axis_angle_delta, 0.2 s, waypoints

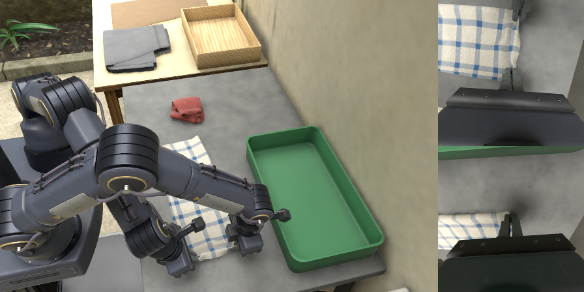R 521 -251 834, -8 13 -99, 6 -99 -13, 4. L 397 -260 837, 40 16 -90, 13 -98 -12, 3. Base. Camera 357 -705 1714, 16 67 -73, 97 -23 0

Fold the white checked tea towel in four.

right position: 0.0 0.3 -0.1; rotation: 0.94 0.15 -0.29 1.2; gripper: 0.1
left position: -0.1 0.3 -0.4; rotation: 0.87 0.45 0.19 1.2; gripper: 0.4
base: 0.0 0.0 0.0
